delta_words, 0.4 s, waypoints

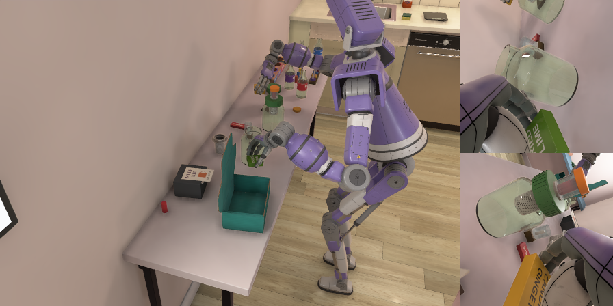R 138 886 1874, -50 87 0, -4 -2 -100, 80, tips 15 1 124, 21 95 126, 4 96 125, -12 91 122. L 85 915 1279, -45 89 -4, 12 2 -99, 53, tips 14 -12 124, 21 -79 126, 4 -80 125, -12 -75 122. Base. Camera 1023, -1 57 82, 100 2 0

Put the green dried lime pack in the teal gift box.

R right 58 up 89 near 46 tipaway 1 cw 1 close 15t500512501i500493501m500496500r500500500 L left 2 up 27 near 110 cw 10 close 15t500488499i500506499m500504499r500501500 B500500500
